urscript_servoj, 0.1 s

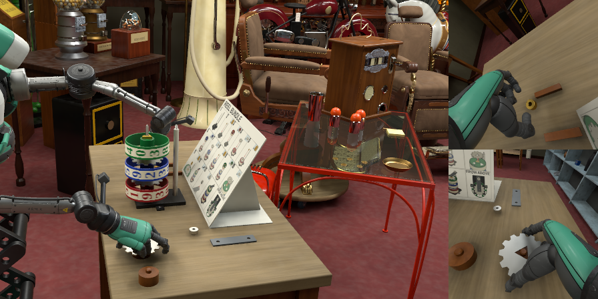R joints 116 107 -120 114 86 -31 35, 468 -420 23, 19 46 -87, 94 -33 3, 96, tips 15 -12 123, 24 102 126, 6 106 126, -10 40 66, -22 39 59. L joints 106 6 -114 54 88 -106 145, 597 125 34, 1 1 -100, 19 -98 -1, 28, tips 16 -17 107, 16 -76 108, 6 -44 74, -10 -40 66, -22 -39 60. Torso joints 206. Base. Camera 308 -1595 736, 28 89 -35, 96 -28 5
servoj([2.0232, 1.8626, -2.0900, 1.9823, 1.4928, -0.5448, 0.6064]) # right
rq_move(0) # right
set_thumb([0.015, -0.012, 0.123]) # right
set_index([0.024, 0.102, 0.126]) # right
set_middle([0.006, 0.106, 0.126]) # right
set_ring([-0.010, 0.040, 0.066]) # right
set_little([-0.022, 0.039, 0.059]) # right
servoj([1.8501, 0.0980, -1.9812, 0.9383, 1.5273, -1.8572, 2.5370]) # left
rq_move(182) # left
set_thumb([0.016, -0.017, 0.107]) # left
set_index([0.016, -0.076, 0.108]) # left
set_middle([0.006, -0.044, 0.074]) # left
set_ring([-0.010, -0.040, 0.066]) # left
set_little([-0.022, -0.039, 0.060]) # left
set_torso([0.206])
set_base([0.000, 0.000, 0.0000])

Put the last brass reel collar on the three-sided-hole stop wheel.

servoj([2.0157, 1.8572, -2.1002, 1.9778, 1.4860, -0.5269, 0.6101]) # right
set_thumb([0.015, -0.011, 0.123]) # right
set_index([0.024, 0.105, 0.125]) # right
set_middle([0.006, 0.106, 0.125]) # right
set_ring([-0.010, 0.041, 0.065]) # right
set_little([-0.021, 0.039, 0.059]) # right
servoj([1.8487, 0.0950, -1.9816, 0.9328, 1.5270, -1.8573, 2.5346]) # left
rq_move(180) # left
set_thumb([0.016, -0.017, 0.106]) # left
set_little([-0.021, -0.039, 0.060]) # left
set_base([0.000, 0.000, 0.0001])
